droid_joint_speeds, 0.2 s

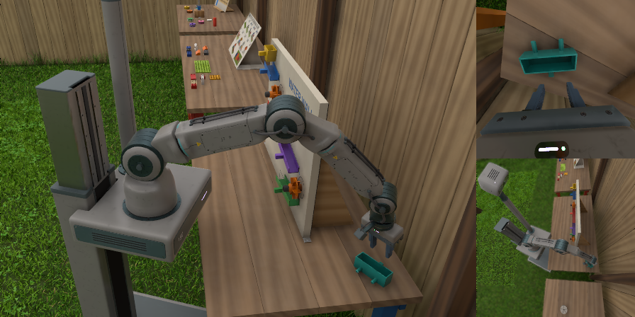R joints -8 64 2 70 15 36 -57, 721 152 75, 16 22 -96, -81 58 0, 44. Torso joints 526. Base. Camera 539 -897 967, -21 83 -52, 97 26 2

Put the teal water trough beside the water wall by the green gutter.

[0.04, 0.09, 0.01, -0.03, 0.01, -0.06, -0.02, 0.60, 0.000, 0.000, 0.000, 0.00]
